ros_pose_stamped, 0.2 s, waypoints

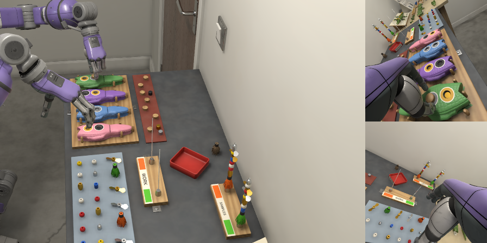R 521 -254 302, 0 0 -100, 100 0 0, 96, tips 15 -12 123, 21 106 124, 4 106 125, -13 107 122. L 462 272 65, 0 0 -100, -51 86 0, 16, tips 15 -25 124, 15 -70 126, 6 -43 73, -10 -40 65. Base. Camera 828 -1165 1088, -2 76 -65, 100 7 6
right_pose: {position: {x: 0.5207, y: -0.2544, z: 0.3020}, orientation: {x: 0.707, y: 0.707, z: 0.000, w: 0.000}}
right_gripper: {position: 0.0960}
right_thumb: {thumb_x: 0.0149, thumb_y: -0.0120, thumb_z: 0.1231}
right_index: {index_x: 0.0211, index_y: 0.1057, index_z: 0.1242}
right_middle: {middle_x: 0.0039, middle_y: 0.1063, middle_z: 0.1253}
right_ring: {ring_x: -0.0125, ring_y: 0.1067, ring_z: 0.1216}
left_pose: {position: {x: 0.4617, y: 0.2722, z: 0.0646}, orientation: {x: -0.262, y: 0.965, z: 0.001, w: 0.000}}
left_gripper: {position: 0.0163}
left_thumb: {thumb_x: 0.0149, thumb_y: -0.0251, thumb_z: 0.1244}
left_index: {index_x: 0.0149, index_y: -0.0697, index_z: 0.1258}
left_middle: {middle_x: 0.0062, middle_y: -0.0430, middle_z: 0.0726}
left_ring: {ring_x: -0.0101, ring_y: -0.0401, ring_z: 0.0649}
base: {forward: 0.0000, left: 0.0000, turn_left: 0.000}

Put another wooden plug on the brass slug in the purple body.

right_pose: {position: {x: 0.5207, y: -0.2545, z: 0.3020}, orientation: {x: 0.707, y: 0.707, z: 0.000, w: 0.000}}
left_pose: {position: {x: 0.4830, y: 0.2734, z: 0.0856}, orientation: {x: -0.262, y: 0.965, z: 0.001, w: 0.000}}
left_gripper: {position: 0.0165}
left_thumb: {thumb_x: 0.0147, thumb_y: -0.0252, thumb_z: 0.1244}
left_index: {index_x: 0.0145, index_y: -0.0691, index_z: 0.1258}
left_middle: {middle_x: 0.0062, middle_y: -0.0440, middle_z: 0.0746}
left_ring: {ring_x: -0.0104, ring_y: -0.0402, ring_z: 0.0652}
base: {forward: 0.0000, left: -0.0001, turn_left: 0.000}
